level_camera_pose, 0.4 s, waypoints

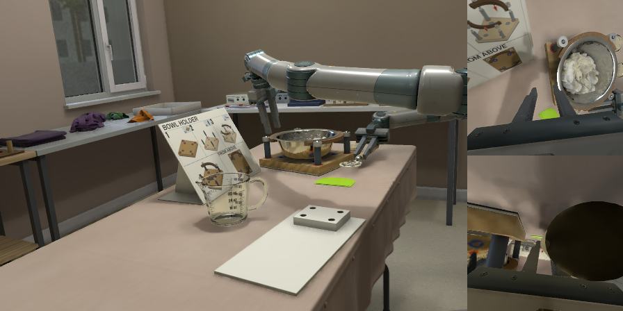R 465 404 1615, -56 37 -74, 80 0 -60, 24. L 126 261 1586, 18 97 18, 70 -26 67, 42. Base. Camera 445, -2 22 98, 100 8 0
R616601654444537426580500440024 L532565646518597518570474567042 B500500500

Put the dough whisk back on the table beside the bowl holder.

R616602654444537426580500440000
